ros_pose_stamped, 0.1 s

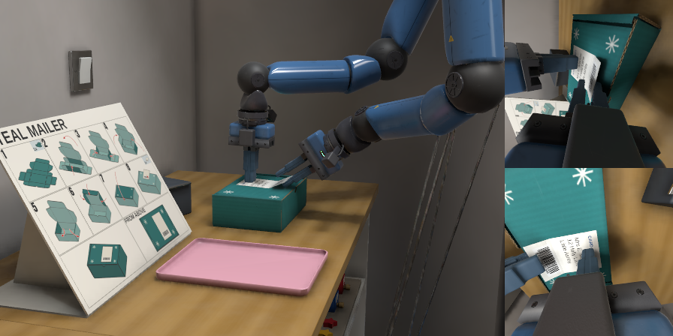R 491 21 82, 3 0 -100, 100 -3 3, 0. L 404 41 90, 82 -2 -57, -57 1 -82, 16. Camera 83 1412 401, 27 -94 -20, -96 -28 0
right_pose: {position: {x: 0.4912, y: 0.0208, z: 0.0824}, orientation: {x: 0.716, y: 0.697, z: 0.012, w: 0.013}}
right_gripper: {position: 0.0000}
left_pose: {position: {x: 0.4042, y: 0.0406, z: 0.0905}, orientation: {x: -0.619, y: 0.634, z: -0.332, w: 0.323}}
left_gripper: {position: 0.0160}

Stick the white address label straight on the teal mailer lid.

right_pose: {position: {x: 0.4914, y: 0.0206, z: 0.0781}, orientation: {x: 0.717, y: 0.697, z: 0.012, w: 0.015}}
right_gripper: {position: 0.0002}
left_pose: {position: {x: 0.3992, y: 0.0402, z: 0.0943}, orientation: {x: -0.619, y: 0.635, z: -0.331, w: 0.321}}
left_gripper: {position: 0.0162}
